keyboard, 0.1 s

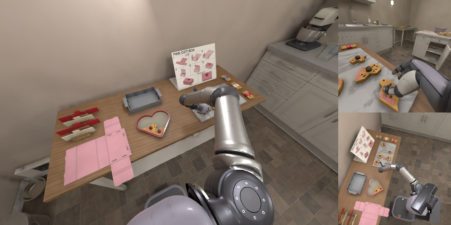R 256 598 505, 49 71 52, 73 0 -69, 22, tips 13 15 105, 13 64 106, 5 37 62, -8 34 56. Base. Camera 662, 0 79 62, 100 0 0

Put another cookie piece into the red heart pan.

> f5 w1 x7 ring 0 0 -1
